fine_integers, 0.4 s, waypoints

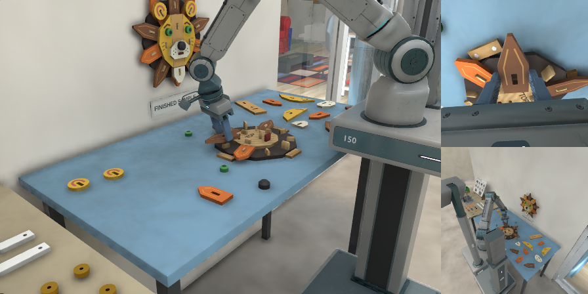R 269 -418 878, -29 9 -95, -32 -95 0, 45. Base. Camera 1118 274 1302, -71 -59 -39, -64 77 -1
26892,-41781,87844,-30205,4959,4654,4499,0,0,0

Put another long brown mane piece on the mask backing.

27028,-41640,87347,-30129,5098,4510,3499,3,-3,-5
